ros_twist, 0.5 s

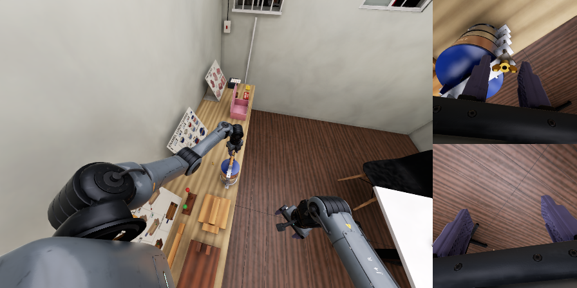R 515 -15 314, 0 0 -100, 0 100 0, 94. L 556 459 232, 0 0 -100, 100 0 0, 39. Base. Head 60 54. Camera 197 63 1048, 29 51 -81, 87 -50 0

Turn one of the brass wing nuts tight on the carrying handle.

right_twist: {linear: {x: 0.000, y: 0.000, z: 0.000}, angular: {x: 0.00, y: 0.00, z: 0.00}}
right_gripper: {position: 0.094}
left_twist: {linear: {x: 0.001, y: -0.001, z: 0.000}, angular: {x: 0.00, y: 0.01, z: 2.24}}
left_gripper: {position: 0.039}
cmd_vel: {linear: {x: 0.000, y: 0.000}, angular: {z: 0.000}}
head: {pan: 0.00, tilt: 0.00}
